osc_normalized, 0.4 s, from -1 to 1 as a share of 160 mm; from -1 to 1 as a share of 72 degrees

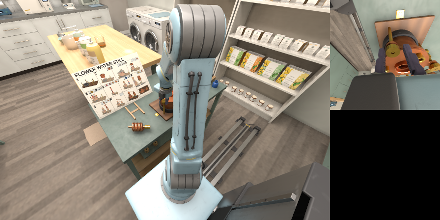R 383 -199 138, 0 -1 -100, 99 12 0, 37. Base. Camera 0 134 643, 51 -43 -75, -65 -76 0

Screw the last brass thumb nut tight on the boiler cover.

[0.020, -0.016, 0.001, 0.003, 0.005, 0.199, 1.00, 0.000, 0.000, 0.000]
